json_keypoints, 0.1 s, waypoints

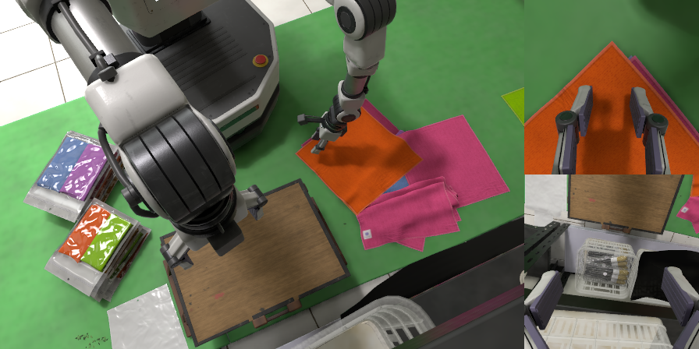R 679 -248 689, 0 0 -100, 0 100 0, 96. L 429 181 84, -17 -24 -96, -76 65 -2, 39. Camera 822 -259 1166, -35 20 -92, 58 81 -4
{"right": {"points": [679.5, -248.0, 808.5, 679.2, -306.2, 688.6, 679.2, -190.2, 688.4]}, "left": {"points": [449.7, 209.5, 198.4, 406.8, 200.1, 82.9, 451.5, 161.9, 84.3]}}

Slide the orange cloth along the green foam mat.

{"right": {"points": [679.8, -247.8, 809.2, 679.7, -305.9, 689.3, 679.7, -189.9, 689.1]}, "left": {"points": [448.0, 195.2, 188.0, 405.0, 176.8, 74.4, 449.6, 148.4, 74.4]}}
